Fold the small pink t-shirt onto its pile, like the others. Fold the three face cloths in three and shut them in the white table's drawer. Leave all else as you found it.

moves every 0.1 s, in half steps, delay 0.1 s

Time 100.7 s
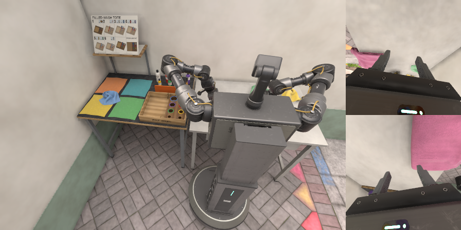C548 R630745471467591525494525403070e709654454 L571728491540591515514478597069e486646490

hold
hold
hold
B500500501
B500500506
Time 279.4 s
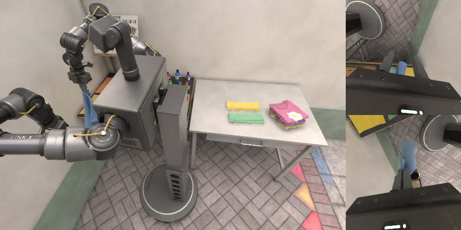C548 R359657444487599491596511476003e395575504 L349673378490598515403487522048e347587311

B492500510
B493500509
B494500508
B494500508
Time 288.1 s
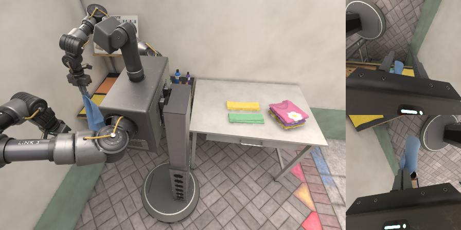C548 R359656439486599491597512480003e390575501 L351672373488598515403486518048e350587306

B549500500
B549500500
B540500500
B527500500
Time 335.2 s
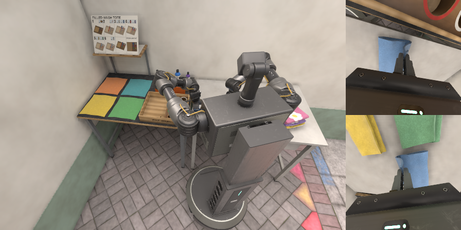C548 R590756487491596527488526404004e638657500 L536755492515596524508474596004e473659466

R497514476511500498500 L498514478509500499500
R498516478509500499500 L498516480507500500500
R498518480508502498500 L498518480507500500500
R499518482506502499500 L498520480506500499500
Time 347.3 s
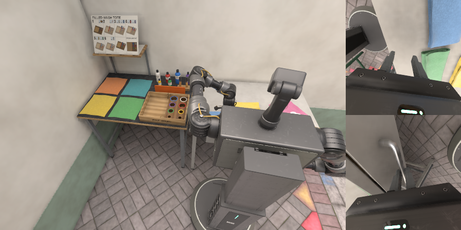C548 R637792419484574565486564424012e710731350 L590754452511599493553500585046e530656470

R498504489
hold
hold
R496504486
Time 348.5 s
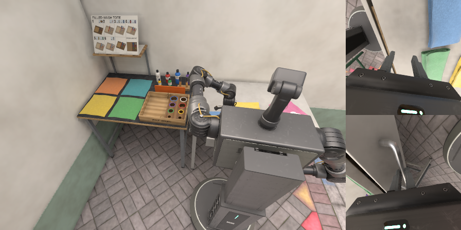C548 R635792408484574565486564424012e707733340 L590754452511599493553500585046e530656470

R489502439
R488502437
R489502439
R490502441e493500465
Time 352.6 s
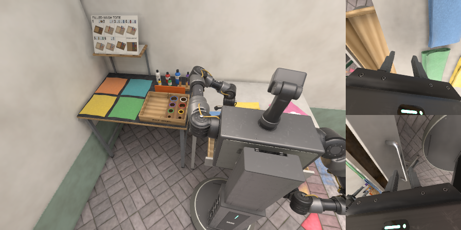C548 R631781359483575564487563423028e701723299 L590754452511599493553500585046e530656470

R550466510500498504500
R560468515501496509506
R567468518501494509500
R570468523501494509500
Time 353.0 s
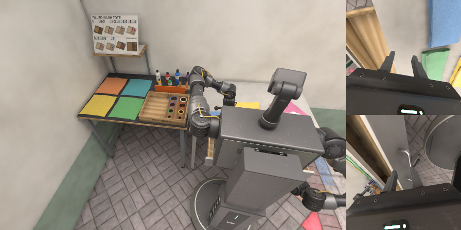C548 R643774362478574564485562423034e717711305 L590754452511599493553500585046e530656470

R563472528500494507500
R551476530499494505504
R542478535498492501500 L500500500500502500500
R535480542496488498503 L502500503500504500500
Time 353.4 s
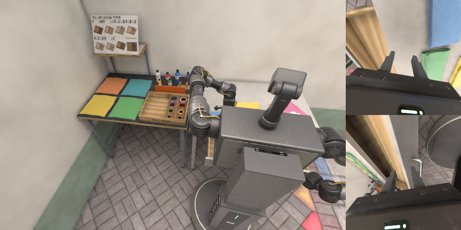C548 R655769368472573562487561422038e731697314 L590754452511599493554500584046e530656470

R532482550494484494500 L503500505502508499500
R531484560492480491500 L505500509501510497500
R530484566491476489500 L506502510502514496500
R529484571493470488504 L508502514502518496500
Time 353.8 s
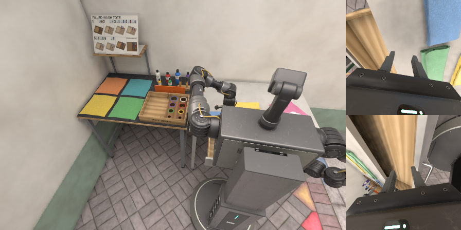C548 R661765381469578554501557418041e739685324 L591754454512599494559498580046e530656470

R528486574492468486500 L509502515502522496500
R530488578492466486500 L510502517505524497500
R528488579492464486500 L511502519505526497500
R524490579490464487500 L512502521504528495500
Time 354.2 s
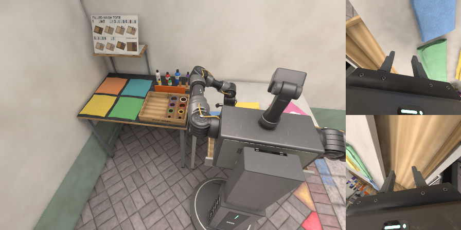C548 R667763396465583543526552419045e742679335 L593754457513599494572495569046e531656470

R519490579491466489500 L513502522506528494500
R514492578494468490500e497514585 L512502523506528494500
R507490578497468490500 L514502524506530494500
R503492580498466489500 L516502523506532494500
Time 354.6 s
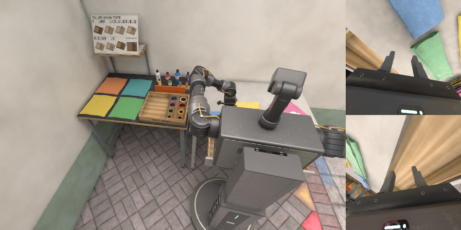C548 R670761412463588531549546426045e742682352 L596755462516599495585489552046e532656470

R500494582499466487500 L514504524507532496500
R495492589499464487500 L514502524509532495500
R491492594499462487500 L514502524509532495500e509494499
R489492595500462484500 L513502522507530496500e509494499
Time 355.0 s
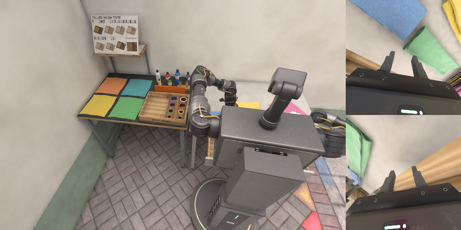C548 R670759431464591521570541441045e736685373 L599756467518598496594484530046e534655470

R487492596500462484500e453494617 L515502521506528494500e511492498
R486492594500462484500e447484611 L512502521507528496500
R484494591499462487500 L512500521507526496500
R483496585499464487500e440474599 L510504517507524496500
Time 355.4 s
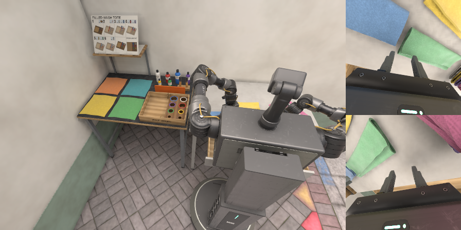C548 R667758450470595511587532463045e725683396 L602756471520598497598480509046e536654470

R485496576500468488500e445462587 L509502515505522497500
R488494573500472488500 L511500514505520497500
R489494563499476491500 L509500511505516497500
R489496548499480494500e452474552 L505502509503512498500
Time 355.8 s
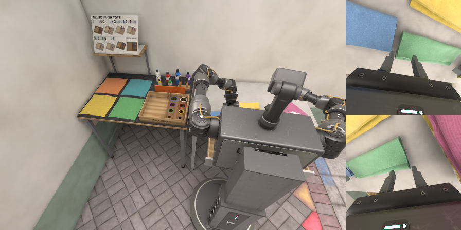C548 R664757465475597504595525482045e713677413 L604756474522598498597478495046e538654469

R493498535500486496500e464474538 L504500507502508499500
R497498523500490496500e475480524 L503500505502506499500
R499498510e487492513
Re496496505
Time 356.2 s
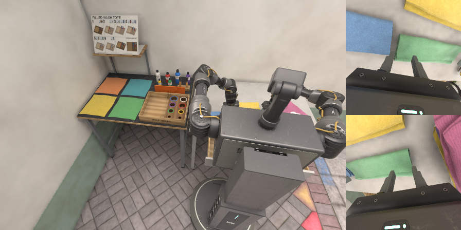C548 R663757471478597502597523490045e707673419 L604757476522597498597478490046e538654469

hold
hold
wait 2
R501506502 L500504500
R500514504 L503512501
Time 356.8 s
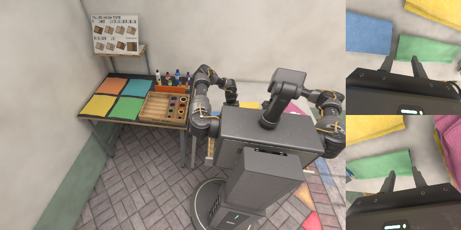C548 R663757471478597502597522490045e707673419 L604757476522597498597478490046e538654469

R500522504 L504522502
R501528506 L504528502
R501530506500502500500 L503528501500502500500
R500526504 L503526501
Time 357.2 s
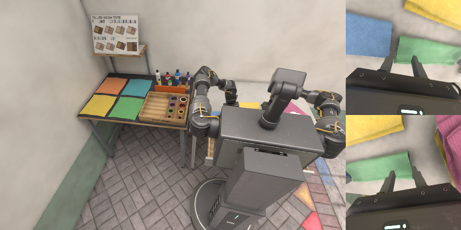C548 R663762472478597502597522490045e705676420 L605761476522597497597478490046e540658469

R499522503 L500524500
R500518500 L500520500
R500518500 L501516502
R500516500 L500516500
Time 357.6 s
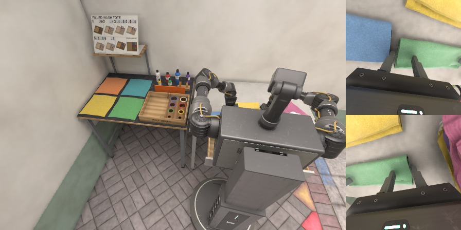C548 R663766472478597502597523489045e704678420 L605766476522597497597477489046e541661469

R500512500 L499512498
R500506500 L500508500
hold
hold
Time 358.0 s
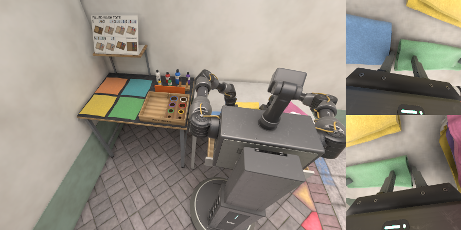C548 R663768472478597502597522489045e704679420 L605768476522597498597478489046e541662469

R497504499500500500495 L503504498500500500494
R496504500500500500489 L506504499500500500488
R491504501 L511504498
R491502501500500500490 L507502500500500500494
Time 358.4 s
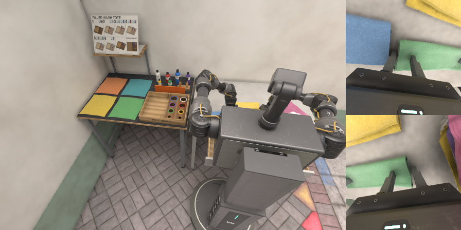C548 R663768472478598502597522489034e704679420 L606768476522598498597478489034e542663469

R491500501 L509500499
R493502500500500500493 L506500499500500500493
R491502501 L507500500
R493502500500500500494 L504502500500500500494
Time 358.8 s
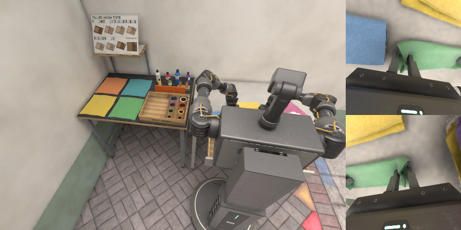C548 R661768473478597503597522489021e703679420 L608768476522597498597477489021e543663468

R491500501 L507502500
R493502500 L506502499
R494502501
R496504500498500501497
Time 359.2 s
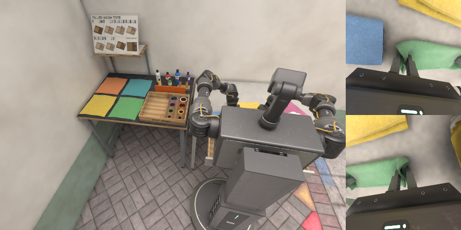C548 R660767473478597503597522489016e702679421 L609768476523597498597477489016e544663468

R498502501498500501509
R500504500500500500493 L501502502498500501492
R500504500500500500492 L503502501498500501492
R500502500500500500492 L502502499500500500492
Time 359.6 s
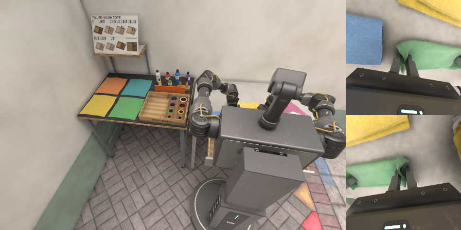C548 R659768473477597503597523489016e702679421 L609767476522597497597478489016e545663468

R500502500500500500493 L500502500500500500494
R503506498499500498494 L498506501500500500494
R503506498499500498494 L498506501500500500495
R503508498499502498495 L497506502499500503495
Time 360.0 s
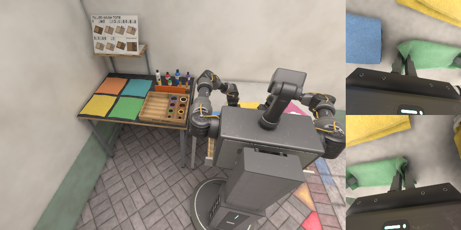C548 R659767473477597503597523490009e702679421 L610767475523597498597477489010e544663468

R503508501500502500495
R504508500500500500495
hold
L497508502
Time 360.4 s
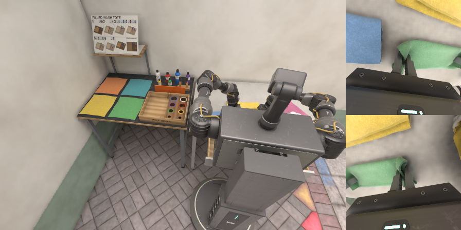C548 R659767473477597503597523490009e703679421 L610767475523597497597477489010e545663468

R502508499
hold
hold
R503504501 L497502502
R503496501 L497496502
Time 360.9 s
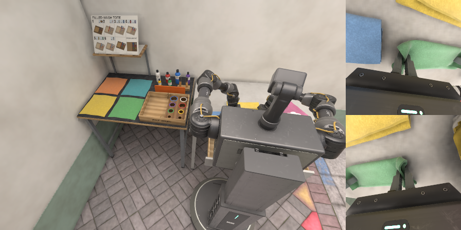C548 R659767473477597503597523490009e703679421 L610767475523597497597477489009e544663468

R502488499 L497488502
R503478498 L498478501
R504470500 L498470501
R502468499 L497468499
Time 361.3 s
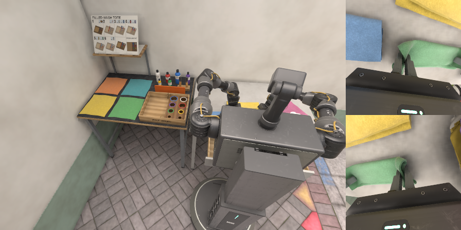C548 R659763473477597503597523490009e704677421 L610763476522597497597478489009e544660468

R502472499 L497472499
R502478499 L497480499
R502484492 L496486493500500500500
R500490484 L494490485
